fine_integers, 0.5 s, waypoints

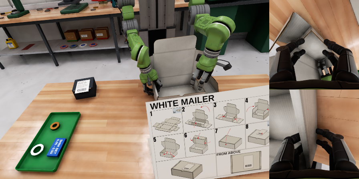R 456 -66 26, -2 25 -97, 8 -97 -25, 8, tips 18 -12 144, 18 11 144, -18 12 144, -18 -11 143. L 533 148 129, -6 -11 -99, 78 -63 2, 52, tips 18 34 147, 18 -34 147, -18 -35 147, -18 34 147. Base. Camera 1128 -104 601, -77 -8 -63, -2 99 -10
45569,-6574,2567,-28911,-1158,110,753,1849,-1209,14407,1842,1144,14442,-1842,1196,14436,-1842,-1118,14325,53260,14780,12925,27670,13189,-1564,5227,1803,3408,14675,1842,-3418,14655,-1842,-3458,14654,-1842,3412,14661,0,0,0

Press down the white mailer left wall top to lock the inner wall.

45538,-6529,2511,-28890,-1151,124,0,1849,-747,14243,1842,606,14279,-1842,529,14268,-1842,-168,13897,56204,13869,13396,24989,18166,-2368,5251,1802,3417,14673,1842,-3443,14654,-1842,-3476,14651,-1842,3442,14664,21,5,2
